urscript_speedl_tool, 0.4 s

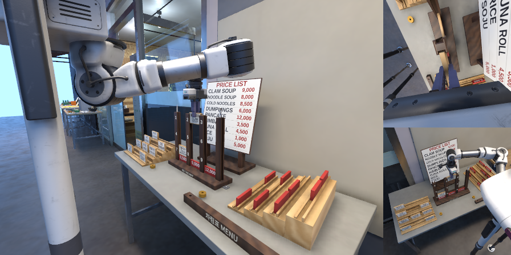R 18 97 858, 0 100 1, 79 -1 61, 9. Base. Camera 391, 0 18 98, 100 1 0

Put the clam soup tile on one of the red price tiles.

speedl(in_tool([0.001, -0.001, 0.010, 0.00, 0.00, 0.00]), a=5)
rq_move(255)
set_base([0.000, 0.000, 0.000])
